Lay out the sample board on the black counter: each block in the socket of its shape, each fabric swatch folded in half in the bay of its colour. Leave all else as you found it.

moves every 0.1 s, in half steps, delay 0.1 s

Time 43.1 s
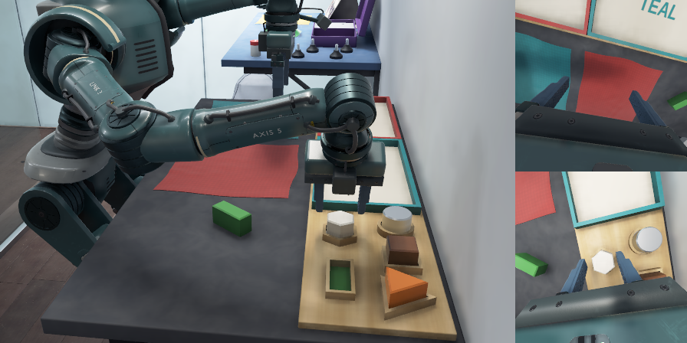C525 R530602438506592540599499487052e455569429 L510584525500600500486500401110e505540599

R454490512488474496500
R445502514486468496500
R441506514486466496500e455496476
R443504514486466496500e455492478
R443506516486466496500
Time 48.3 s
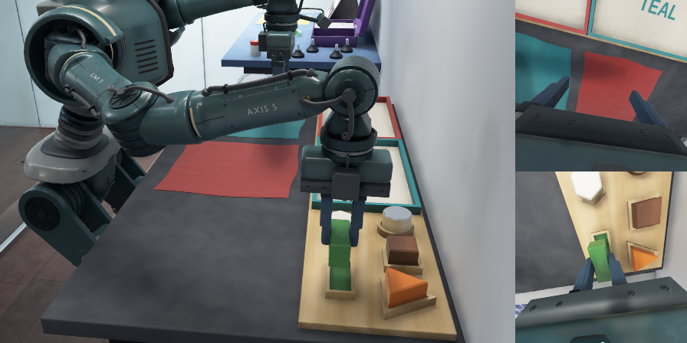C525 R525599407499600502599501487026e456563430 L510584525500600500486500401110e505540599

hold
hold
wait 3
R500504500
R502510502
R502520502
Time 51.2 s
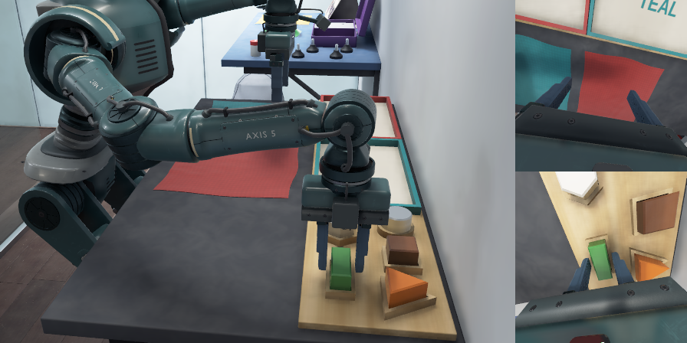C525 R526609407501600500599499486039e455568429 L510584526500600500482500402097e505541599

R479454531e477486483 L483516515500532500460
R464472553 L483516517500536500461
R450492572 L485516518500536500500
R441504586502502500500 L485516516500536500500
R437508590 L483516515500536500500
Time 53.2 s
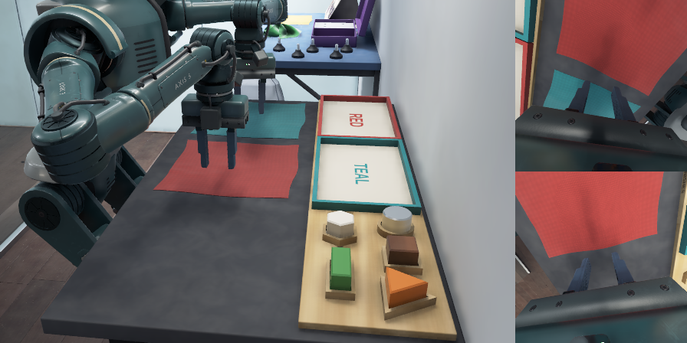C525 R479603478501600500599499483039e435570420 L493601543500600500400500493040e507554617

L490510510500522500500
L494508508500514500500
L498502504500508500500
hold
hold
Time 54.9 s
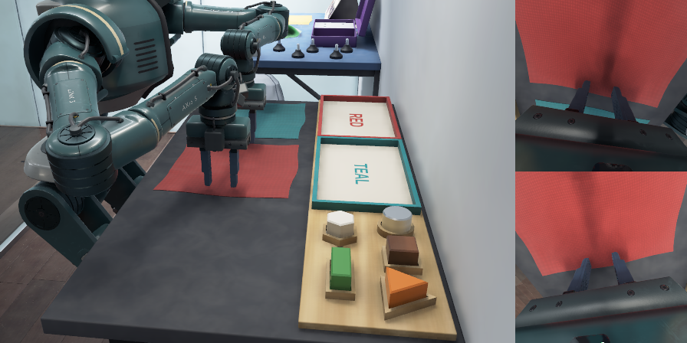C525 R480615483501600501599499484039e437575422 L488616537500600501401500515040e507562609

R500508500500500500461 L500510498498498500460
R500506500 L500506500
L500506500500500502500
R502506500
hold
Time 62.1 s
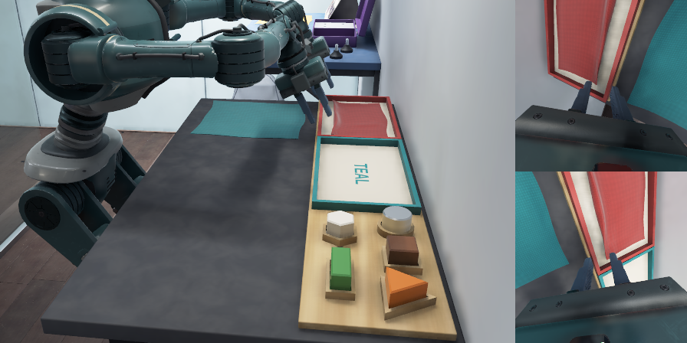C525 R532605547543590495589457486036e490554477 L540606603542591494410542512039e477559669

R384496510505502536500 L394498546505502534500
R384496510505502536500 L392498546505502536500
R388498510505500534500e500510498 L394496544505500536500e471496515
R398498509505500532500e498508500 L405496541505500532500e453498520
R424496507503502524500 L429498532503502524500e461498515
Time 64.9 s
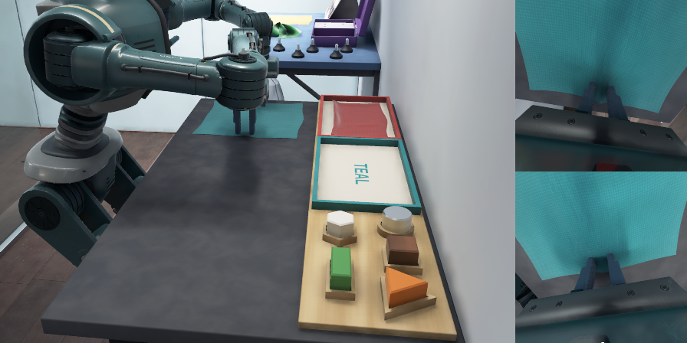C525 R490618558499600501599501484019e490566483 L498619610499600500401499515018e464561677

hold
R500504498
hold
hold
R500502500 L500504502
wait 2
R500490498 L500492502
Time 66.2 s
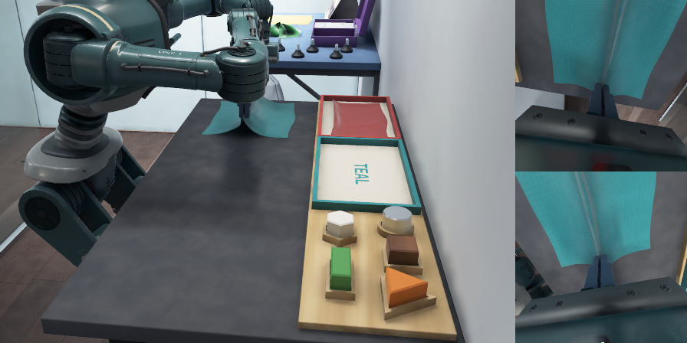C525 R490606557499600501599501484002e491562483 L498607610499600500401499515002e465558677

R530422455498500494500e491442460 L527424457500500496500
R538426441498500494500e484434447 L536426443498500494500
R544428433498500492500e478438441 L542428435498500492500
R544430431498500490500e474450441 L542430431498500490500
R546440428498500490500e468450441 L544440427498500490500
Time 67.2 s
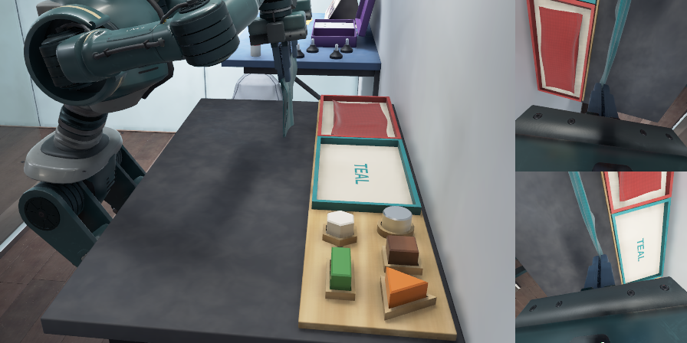C525 R513576520515599498598485485002e478538455 L520577573514599498402514514002e495543647

R559502408498500488500 L559504408498500488500
R559500410496500490500 L559504408496500488500
R557500410496500490500 L559502408496500488500
R557500408498500488500e469506465 L559502410498500488500
R559500408498500488500 L559502410498500488500
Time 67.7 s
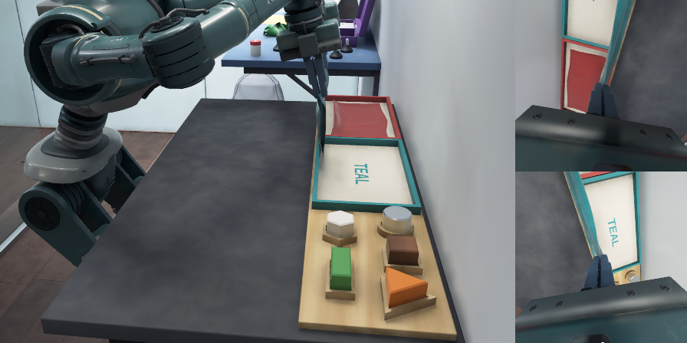C525 R529576495525597497596475485002e470543442 L536577548524597496404524513002e504541623

R559500410498500488500 L559502408498500488500e503492410
R559502410498500488500 L561502410498500488500
R557502414498500488500 L559502414498500488500
R556504432498498490500 L558508432498500488500
R558508452496500492500 L560512454498500488500
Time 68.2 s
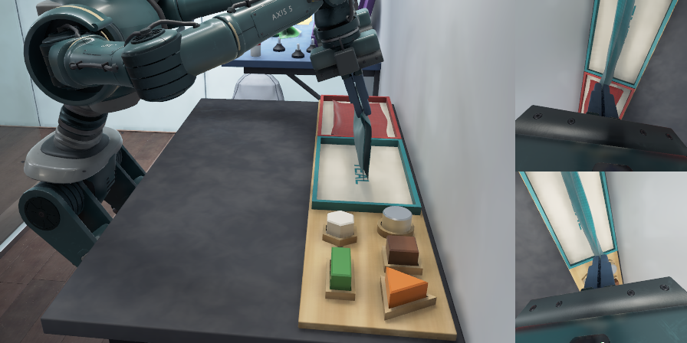C525 R545577470535594496592465486002e464546436 L551577523533594496407534513002e505540596

R555512476496500492500 L559516476496500490500
R550518488498500492500 L556520490498500492500
R538526495500500492500 L542526495498500492500
R522532499500500494500 L522534497
R494538502498500494500 L498540502500500494500
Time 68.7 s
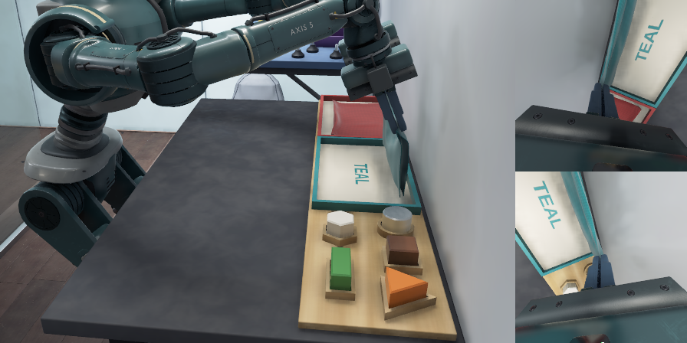C525 R558582464541591495590459487002e468549439 L564583517540591494409541512002e502543583

R472544505 L476546505500500494500e513514538
R456546507500500496500 L458546507498500496500
R450544508500500496500 L448544508498500498500
R448542506500500496500 L448542508500500498500
R450542506 L452542506500500496500
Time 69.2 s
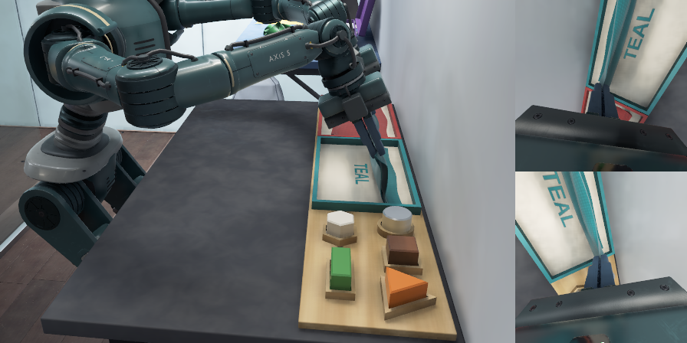C525 R549594466545589493588454487002e461554432 L555595519544589493411545512002e505548592

R456542507500500498500 L458542507
R462542507500500498500 L462542505500500498500
R466540505500500498500 L466540505500500498500
R468542503500500498500 L468540503500500498500e502512508
R470540505 L470540505500500498500e502512506
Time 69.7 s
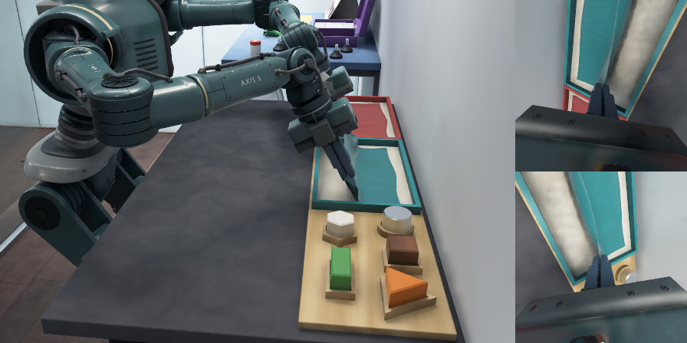C525 R537605467547588493587452487002e452559427 L544606520547588493413547512002e507553598

R472536503500500498500 L474536505500500498500e500512508
R480526503e484508491 L480526503
R488516502500500498500 L488516500
R496504500 L494506500
hold
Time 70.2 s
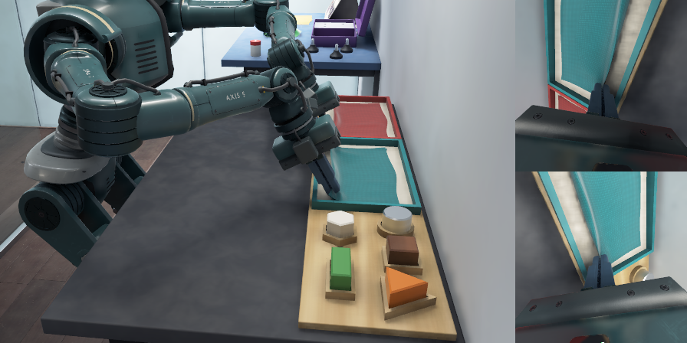C525 R532612468549587493586450487002e447562424 L539613521548588493413548511002e507555599

R500500500 L500500500500500498500
hold
hold
hold
R498498500500500500514 L500498500500500500514
R498496500 L498496500
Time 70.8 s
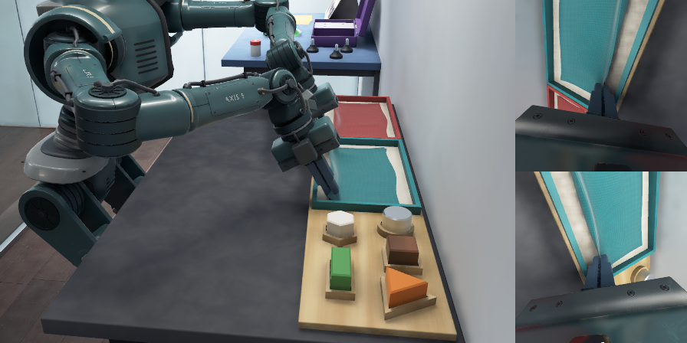C525 R532613468549587493586450487002e447562424 L539614521549587493414549512002e507555599

R498494500 L496494500
R498494500 L496494500
R496492500 L496492502
R494490500 L494488502
R488480502 L488480502
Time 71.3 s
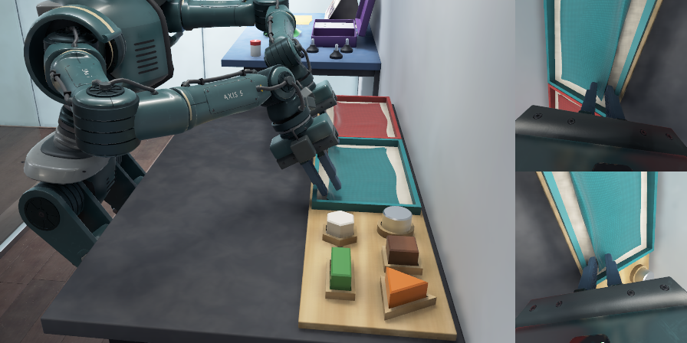C525 R531611468549587493586450487016e447561424 L538612521549587493414549512016e507554599

R482470503500500500540 L482470501500500500540
R470458505500500500540 L472458505500500500540
R460446505500500500540 L460446507500500500540
R448436506500500500540 L448436508500500500540
R440430508500500500540 L440430508500500500540
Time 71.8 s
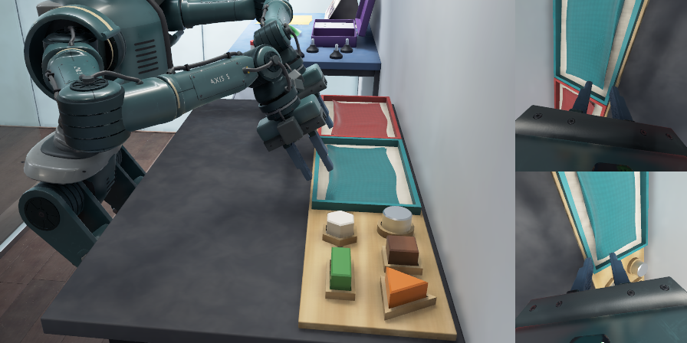C525 R524601469549587493586450487036e442558422 L531602522549587493414549512038e507549601

R440430508500500500535 L440430508500500500534
R444436506 L444436508
R460454507500500502500 L458454507
R476472503 L474472503
R490486502 L490488502
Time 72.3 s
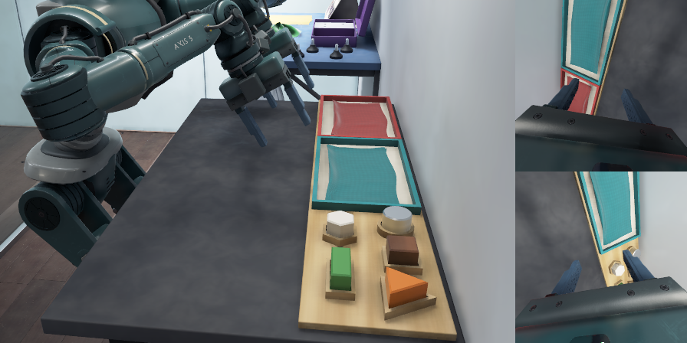C525 R509584471549587493586450487080e435553420 L516585525549587493414549512081e505540602

L498498500
hold
hold
hold
hold
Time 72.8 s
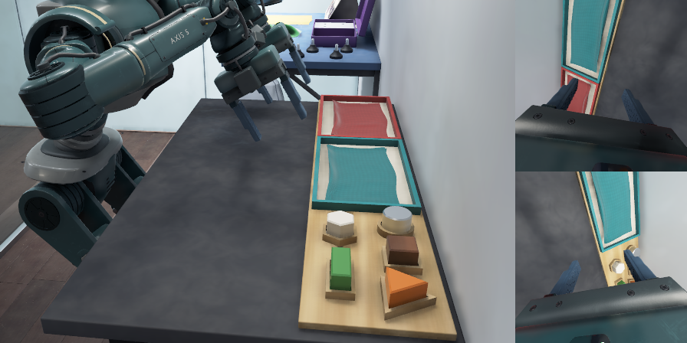C525 R508582472549587493586450487080e434553419 L515583525549587493414549512081e505539602

hold
hold
hold
hold
hold
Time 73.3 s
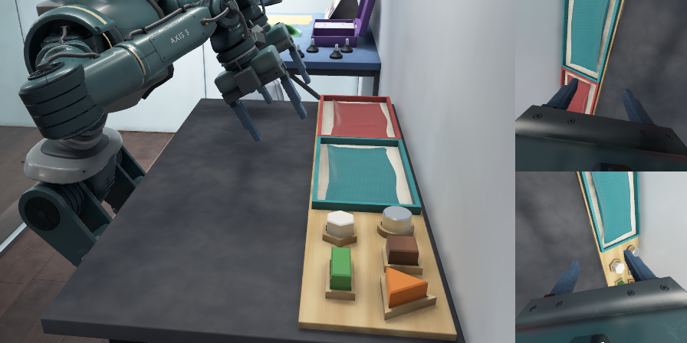C525 R508582472549587493586450487080e434553419 L515583525549587493414549512081e505539602

done
